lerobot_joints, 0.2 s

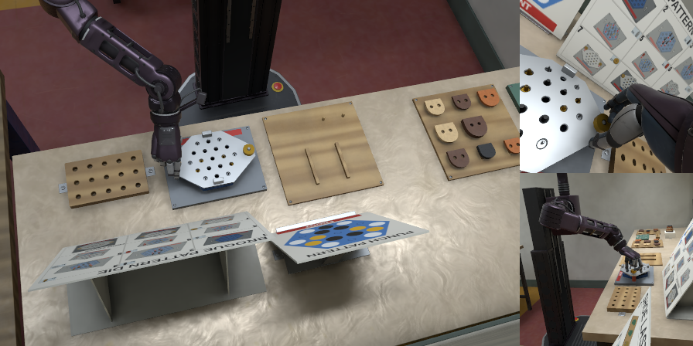R joints 91 76 -115 120 38 -55 78, 454 -313 867, 0 0 -100, 97 -23 0, 39, tips 12 10 106, 15 73 108, 4 48 94, -8 35 49, -18 34 44. Torso joints 645. Base. Camera 964 -362 1908, -38 20 -90, 29 95 9
{"j1.pos": 91.2, "j2.pos": 76.3, "j3.pos": -115.5, "j4.pos": 119.9, "j5.pos": 38.4, "j6.pos": -54.8, "j7.pos": 78.2, "grip.pos": 48, "thumb_x.pos": 11.6, "thumb_y.pos": 9.6, "thumb_z.pos": 106.4, "index_x.pos": 14.9, "index_y.pos": 73.4, "index_z.pos": 107.8, "middle_x.pos": 4.4, "middle_y.pos": 48.3, "middle_z.pos": 94.0, "ring_x.pos": -8.1, "ring_y.pos": 35.3, "ring_z.pos": 49.1, "little_x.pos": -18.1, "little_y.pos": 34.5, "little_z.pos": 44.4, "t1.pos": 644.5, "forward.pos": 0.0, "left.pos": 0.0, "turn_left.pos": 0.0}

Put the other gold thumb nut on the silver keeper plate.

{"j1.pos": 91.1, "j2.pos": 76.1, "j3.pos": -115.5, "j4.pos": 119.6, "j5.pos": 38.5, "j6.pos": -54.6, "j7.pos": 78.1, "grip.pos": 100, "thumb_x.pos": 12.7, "thumb_y.pos": -9.3, "thumb_z.pos": 103.6, "index_x.pos": 19.4, "index_y.pos": 88.2, "index_z.pos": 104.7, "middle_x.pos": 5.3, "middle_y.pos": 89.1, "middle_z.pos": 104.9, "ring_x.pos": -8.2, "ring_y.pos": 33.4, "ring_z.pos": 53.8, "little_x.pos": -17.5, "little_y.pos": 33.7, "little_z.pos": 47.2, "t1.pos": 644.5, "forward.pos": 0.0, "left.pos": 0.1, "turn_left.pos": 0.0}
